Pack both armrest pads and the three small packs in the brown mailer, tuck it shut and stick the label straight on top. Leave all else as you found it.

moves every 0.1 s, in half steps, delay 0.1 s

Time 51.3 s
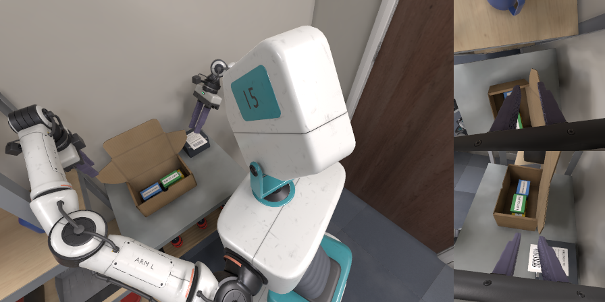C547 R446646421450578464442501582034e554613442 L370630361484596523445472579034e421594288

R463494504
hold
R499502501501500501500
hold
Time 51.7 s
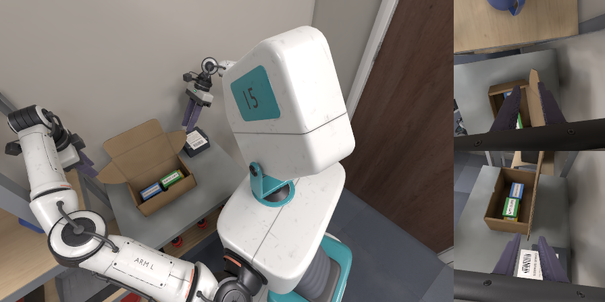C547 R440645422450579464442500582034e546612441 L370630361484596523445472579034e421594288

hold
R488520489 L501516501
R477538481 L503532503
R472542480e484504499 L501536501
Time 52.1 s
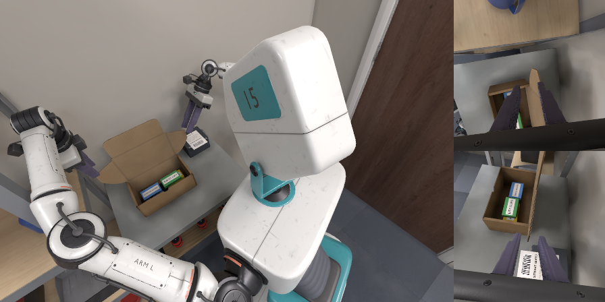C547 R438648421450579464442500581034e546612441 L371632361484596523445472579034e420594288

R478534485500502500466 L501530499
R488520492 L501518499
R497508497500500500500 L500506500
R500500500
